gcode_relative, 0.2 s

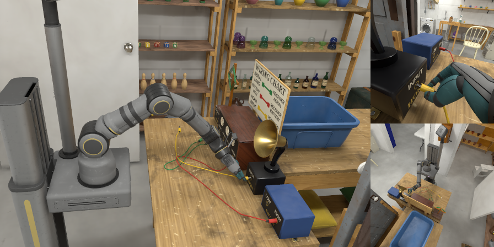R 621 -25 48, 62 -2 -79, -2 -100 0, 1, tips 10 31 103, 13 50 106, 5 38 52. Base. Camera 168 -992 847, 18 86 -48, 98 -17 6

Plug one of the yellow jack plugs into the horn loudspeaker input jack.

G91 G1 X4.7 Y1.2 Z-0.4 A0.0 B0.0 C0.0 S0.0
M100 (thumb) -1.0 -0.4 0.8
M100 (index) 0.6 0.2 -1.0
